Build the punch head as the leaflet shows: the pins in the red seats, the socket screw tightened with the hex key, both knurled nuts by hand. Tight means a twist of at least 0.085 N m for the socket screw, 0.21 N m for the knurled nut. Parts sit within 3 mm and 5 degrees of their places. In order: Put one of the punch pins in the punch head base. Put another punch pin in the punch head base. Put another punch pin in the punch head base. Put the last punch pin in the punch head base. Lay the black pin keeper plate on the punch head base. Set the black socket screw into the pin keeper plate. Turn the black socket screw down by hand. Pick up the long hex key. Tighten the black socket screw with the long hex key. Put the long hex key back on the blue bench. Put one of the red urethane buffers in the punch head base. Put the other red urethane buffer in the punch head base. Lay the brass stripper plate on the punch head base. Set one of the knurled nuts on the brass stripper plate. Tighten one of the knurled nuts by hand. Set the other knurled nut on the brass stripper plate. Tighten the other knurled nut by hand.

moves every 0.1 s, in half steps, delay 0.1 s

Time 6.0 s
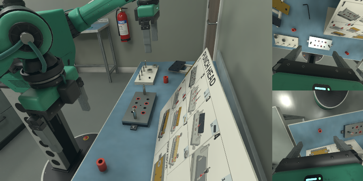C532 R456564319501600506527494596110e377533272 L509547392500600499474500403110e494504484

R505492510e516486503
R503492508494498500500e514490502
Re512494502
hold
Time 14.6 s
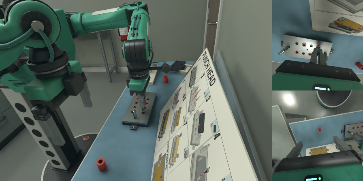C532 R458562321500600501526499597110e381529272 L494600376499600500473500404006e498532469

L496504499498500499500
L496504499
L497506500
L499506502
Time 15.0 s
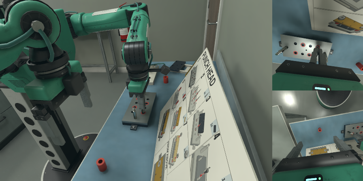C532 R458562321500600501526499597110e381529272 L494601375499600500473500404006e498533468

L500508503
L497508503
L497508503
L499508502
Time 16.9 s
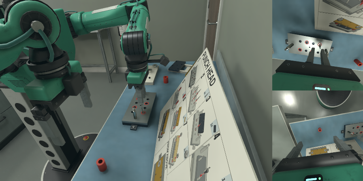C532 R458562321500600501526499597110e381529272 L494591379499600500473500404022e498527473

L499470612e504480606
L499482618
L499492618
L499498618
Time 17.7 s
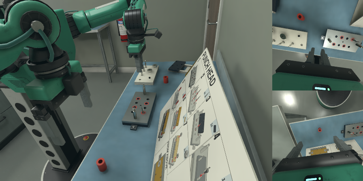C532 R458562321500600501526499597110e381530272 L495584425500600499473499404022e496524519

L498522614e454516606
L499526609
L498528588
L498528561
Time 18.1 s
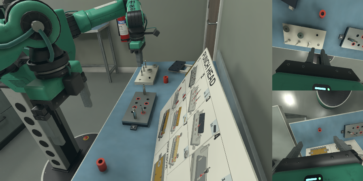C532 R458562321500600501526499597110e381530272 L495589449500600500473500404022e487527542

L500522534
L500516516
L499508504
hold
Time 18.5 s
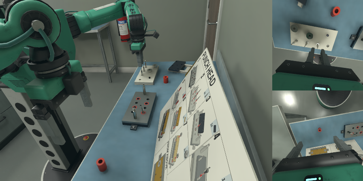C532 R458562321500600501526499597110e381530272 L496594457500600500473500404022e482530549

L497500500
hold
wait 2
L499512502498500499500
L499526502
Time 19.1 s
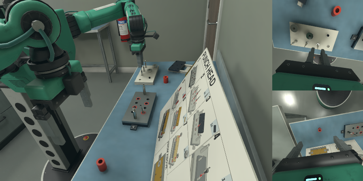C532 R458562321500600501526499597110e381530272 L495595457500600500473500404022e482531549

L499538502
L499540502
L497532500
L497518500
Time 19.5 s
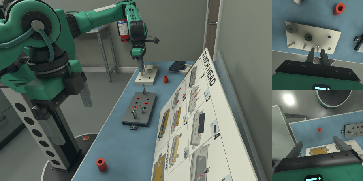C532 R458562321500600501526499597110e381530272 L496602457500600500473500404022e483534549

L499506502
L499502502
hold
L499498502500500500478
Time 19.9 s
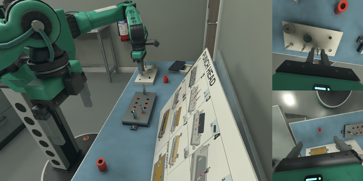C532 R458562321500600501526499597110e381530272 L496605457500600500473500404022e483535549

hold
hold
hold
hold
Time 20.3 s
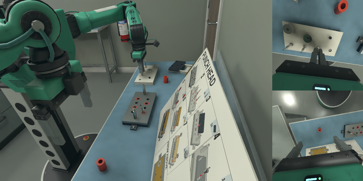C532 R458562321500600501526499597110e381530272 L496604457500600500473500404006e483535549

hold
L497486500
L497472495e503482497
L495462472
L491462443
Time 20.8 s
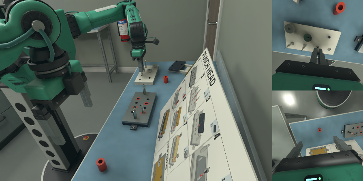C532 R458562321500600501526499597110e381530272 L495601457500600499473500404006e483534549

L489468414
L485476398
L483484391e550486393
L484490389e544488387
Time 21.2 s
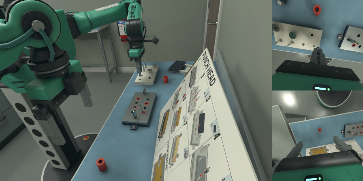C532 R458562321500600501526499597110e381530272 L493595438500600500473500404006e491530534

L484492389e536496386
L483498391e528500387
L483500391
L486504390
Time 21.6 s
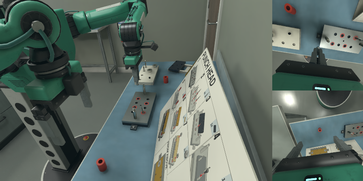C532 R458563321500600501526499597110e381529272 L489594414500600500473500404006e499529509

L486508393
L486514399
L488518419e497512414
L491520443
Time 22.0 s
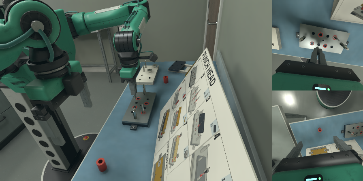C532 R458562321500600501526499597110e381530272 L486596394499600500473500404006e500531486

L495518472
L498514490
L500508500
L499504502
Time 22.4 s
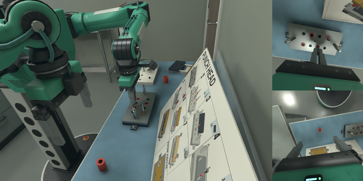C532 R458562321500600501526499597110e381529272 L485600386500600500473499404006e500533478

hold
hold
hold
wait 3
L499500504
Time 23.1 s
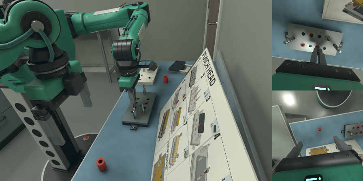C532 R458562321500600501526499597110e381529272 L485601385500600499473499404006e500533477

L499502504
L499506504
L499506502
L499506502
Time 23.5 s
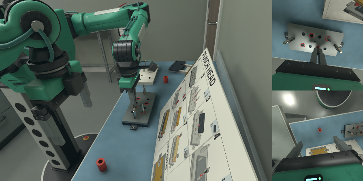C532 R458562321500600501526499597110e381529272 L485602386500600499473499404006e500534478

L499506502
L497508503
L497508503
hold
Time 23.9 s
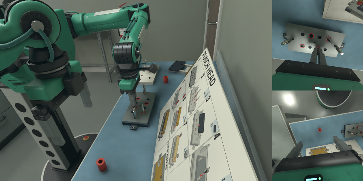C532 R458562321500600501526499597110e381529272 L485604386500600499473499404006e500535477

hold
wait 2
L499500502500500500512
hold
hold
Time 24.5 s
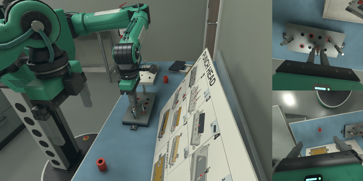C532 R458562321500600501526499597110e381529272 L485604386500600499473499404018e500535477

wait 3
L500480503
L499460504
L500442516
L502434531500500500504e501464533
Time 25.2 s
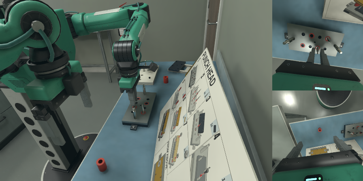C532 R458562321500600501526499597110e381529272 L485601386500600499473499404018e500533478

L508442562e502466559
L511456588e501476585
L514474604e498488601
L514482607e493492604
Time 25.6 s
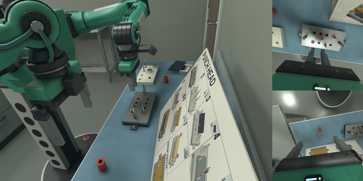C532 R458563321500600501526499597110e381529272 L487589397500600499473499404022e500527490

L513488605e487496605
L513492605e481498605
L514496607
L513498608
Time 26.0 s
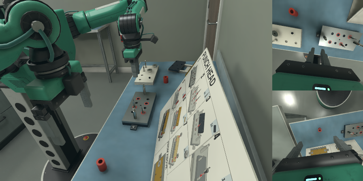C532 R458562321500600501526499597110e381530272 L490586419500600499473499404022e498525512

L513502608
L514504607500502500500
L514508607
L514510604e448512592
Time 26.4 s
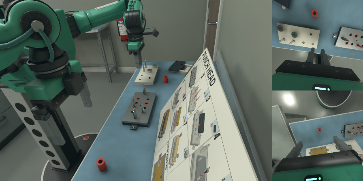C532 R458562321500600501526499597110e381530272 L494587441500600499473499404022e490527535

L514516601e445512582
L512518594e444512578
L507520575
L506520552
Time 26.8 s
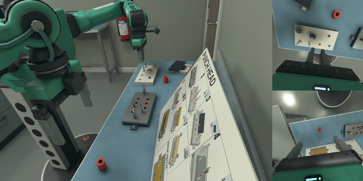C532 R458562321500600501526499597110e381529272 L498590462500600499472499404022e479530554

L504518527
L501512511
L499506504
L499502502
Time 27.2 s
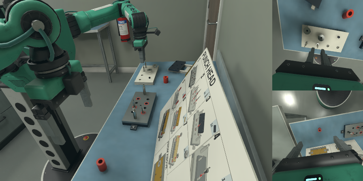C532 R458562321500600501526499597110e381529272 L499594470500600499472500404022e474533560

hold
hold
L498514499500498500500
L498528499
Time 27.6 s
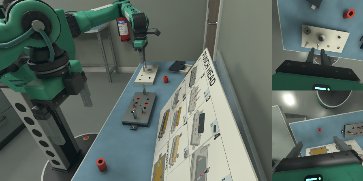C532 R458562321500600501526499597110e381529272 L499595470500600500472500404022e474533560

L497538500
L497540500
L497530500500500500500
L499518502
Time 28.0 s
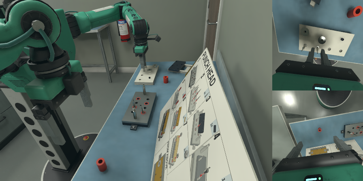C532 R458562321500600501526499597110e381529272 L499603469500600500473500404022e475536559

L500506500
hold
L497500500
L497500500500500500478
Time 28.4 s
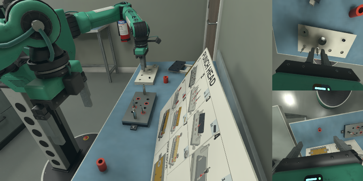C532 R458562321500600501526499597110e381529272 L499605469500600500473500404022e475537559

hold
L499498502
hold
hold
hold
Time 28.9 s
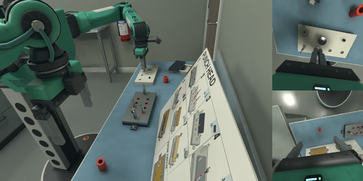C532 R458562321500600501526499597110e381529272 L499605469500600500473500404006e475537559

L497484500
L498470496
L499456473e519476477
L499448446
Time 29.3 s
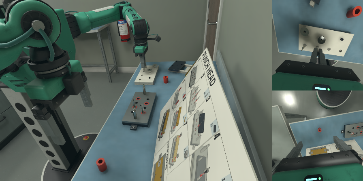C532 R458562321500600501526499597110e381529272 L499601469500600500473500404006e475536559

L499448418
L498454401
L499460394
L499466391e556476395
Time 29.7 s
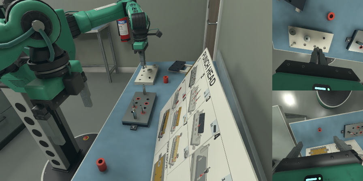C532 R458562321500600501526499597110e381530272 L499592453500600500473500404006e485531545

L499472391e548476394
L499476391
L500482389
L498490388
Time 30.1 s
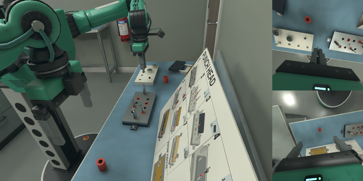C532 R458562321500600501526499597110e381530272 L498585427499600500473500404006e495526523

L498500388e522496388
L499508391
L499526397
L500544405
